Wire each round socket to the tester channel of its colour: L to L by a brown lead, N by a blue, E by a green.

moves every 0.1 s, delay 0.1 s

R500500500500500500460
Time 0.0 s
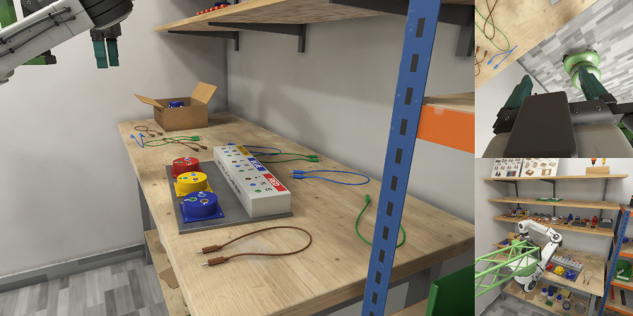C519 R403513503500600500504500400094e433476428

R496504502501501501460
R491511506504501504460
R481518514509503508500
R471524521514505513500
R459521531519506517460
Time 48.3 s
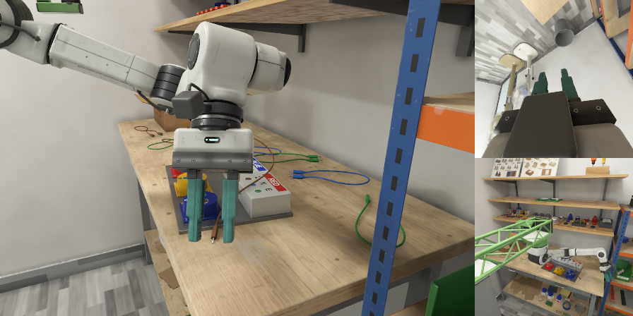C519 R492554334496588453600500492030e465522437

B513561500
B513563499
B513563499
R499499500 B513561500
B512557500
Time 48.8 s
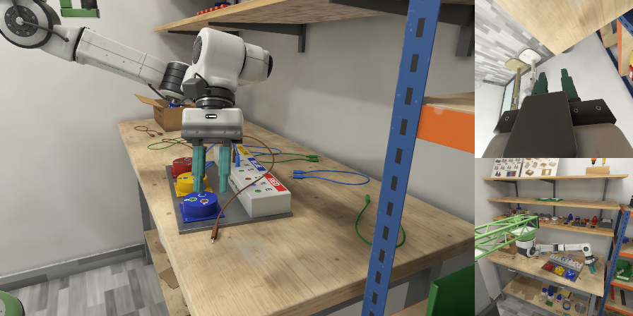C519 R489554368496588453600500492030e463522470

B511551500
B509543500
B507534500
B505524500
B502513500
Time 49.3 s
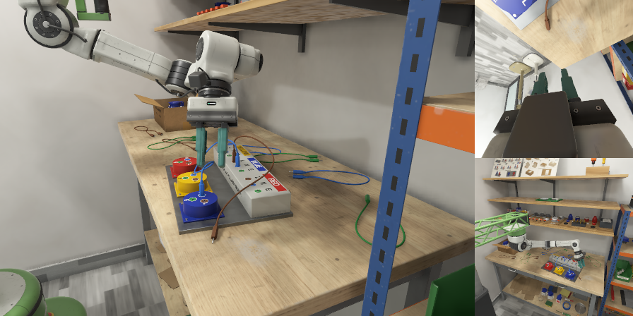C519 R487554395496588453600500492030e461522497

hold
hold
hold
hold
hold
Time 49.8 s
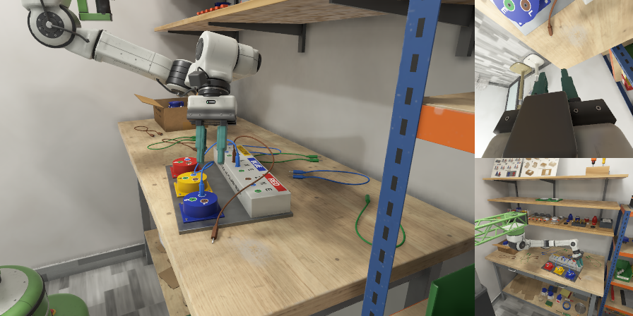C519 R487554398496588453600500492030e460522500

hold
R500506500
R500514499
R500525498
R500534498
R499539498e491518499
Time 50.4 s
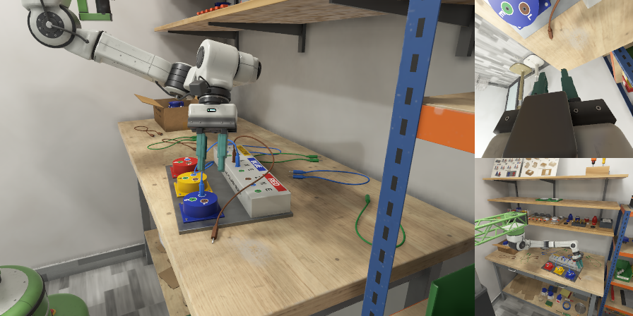C519 R487560398496588453600500492030e459525500

R500538498e492515499
R500529499
R500519499
R500508499
R500503500
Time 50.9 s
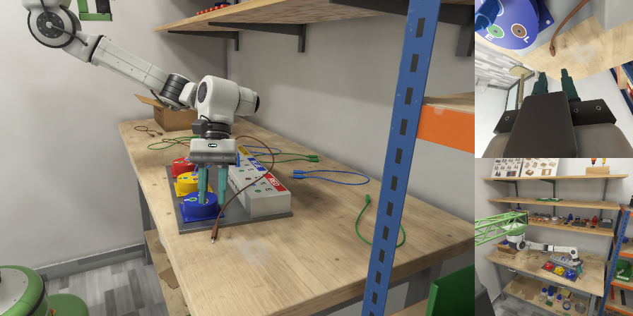C519 R487577397496588453600500491030e455533499

hold
hold
R501511499500503500500
R502523498500505500500
R501531497500505500500
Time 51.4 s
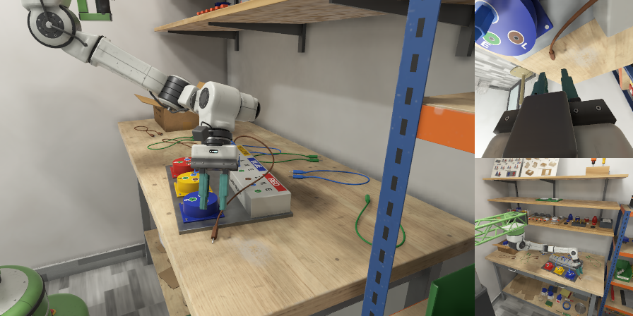C519 R487581397495588453599500489030e454534499

R501532497500503500500
R500526497
R500516496e498503495
R500507498
hold
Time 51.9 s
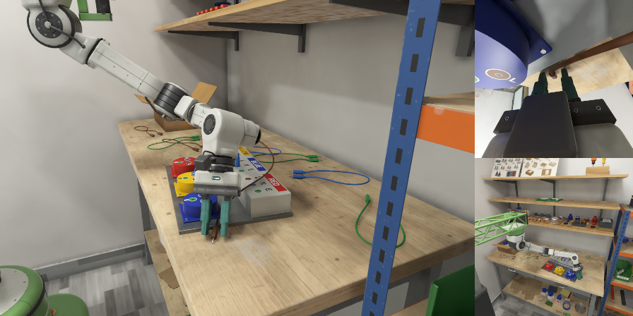C519 R488594395493588453599500485030e452539494

hold
R499500500500501500470
hold
hold
hold
hold
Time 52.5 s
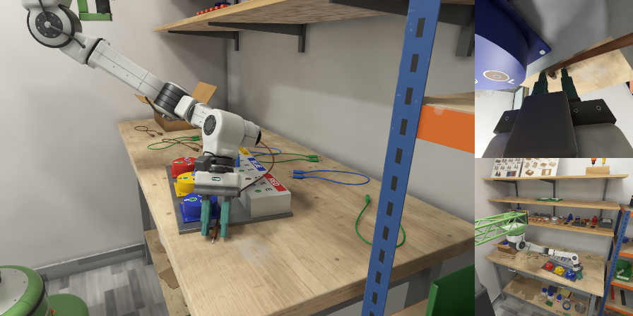C519 R488594395493588453599500484030e452539494

R500500500
hold
hold
hold
hold
R500490500
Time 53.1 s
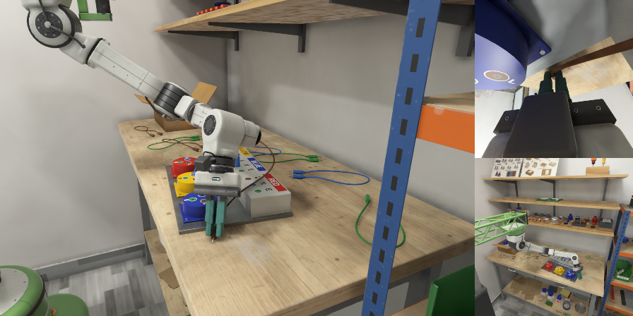C519 R488594395493588453599500484011e452539494

R500478501
R503464503500499500500
R505455507500498500500e511481510
R510453517500497500500e511479517
R515458527500496500500e508482522
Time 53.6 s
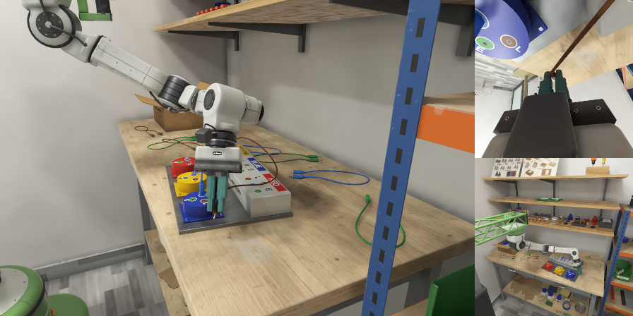C519 R489578397494588453599500486011e455533497

R520466535500495500500e503486525
R523473539500494500500e500488527
R525482543500494500500
R526489546500494501500
R527493548500493500500
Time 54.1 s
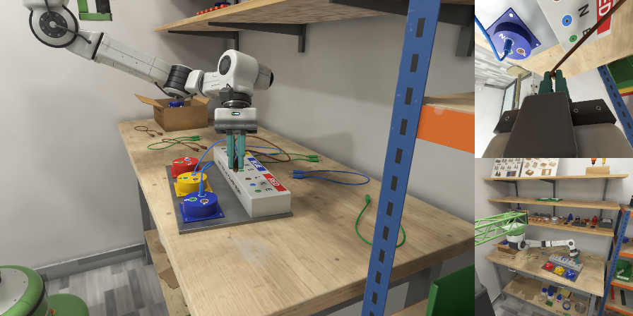C519 R501563417499588453600500496011e456526511

R528494548500492500500
R528494548500493500500e495493523
R528494548501493500500e495491522
R527499547501493500500e494494519
R526506545500493500500e493498515
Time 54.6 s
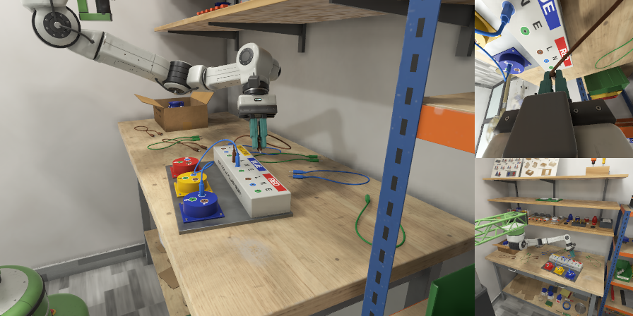C519 R516560443505588453600500510011e452524524

R525517543500493500500e492503512
R523527540500494500500e492507508
R521534537500495500500
R521536536500494499500
R521537536501494499500
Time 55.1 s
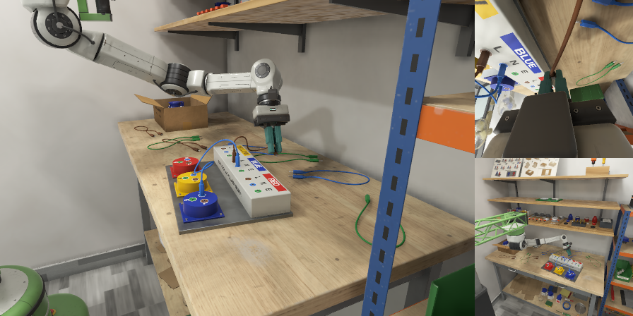C519 R528573465509588453598501521011e449526529

R520538535501495500500
R516536530501496500500
R513532524500496499500
R508523514
R503514506501499500510
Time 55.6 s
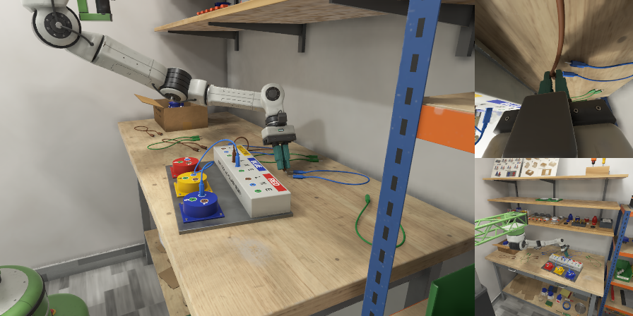C519 R537591481513588454596500529011e449530525

hold
R500501500
hold
hold
hold
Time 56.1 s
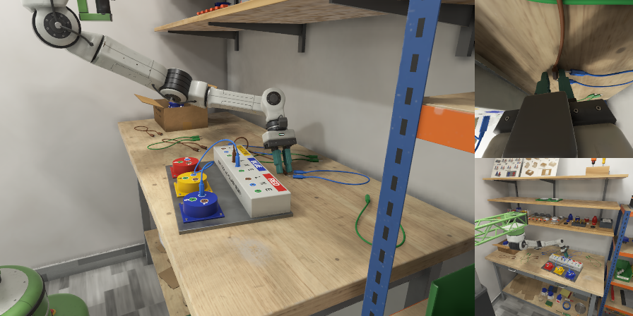C519 R537594482514588455596500529021e449530523

R500499500498500499500
R499498502492500498500
R498498504485500496500
R499498503477500493500
R499497502472500491500
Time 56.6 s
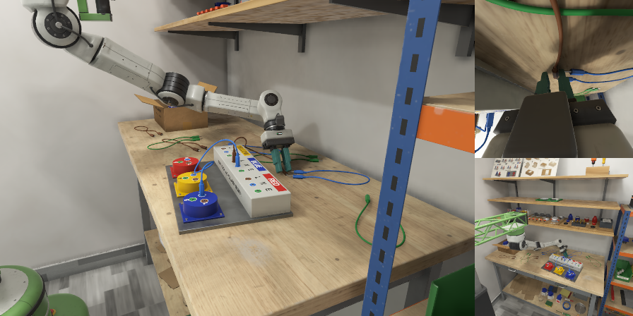C519 R537593483517580442596500529021e446533525

R499498501474500492500
R500498500480500494500
R500499499489499497500
hold
R500499500
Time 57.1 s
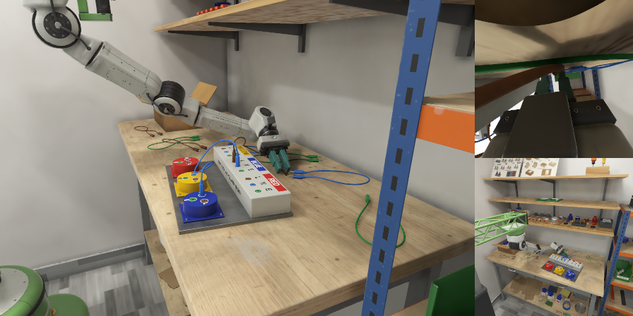C519 R537592483525553419596500529021e443541521

hold
hold
hold
R502500500500500499504
R503500500
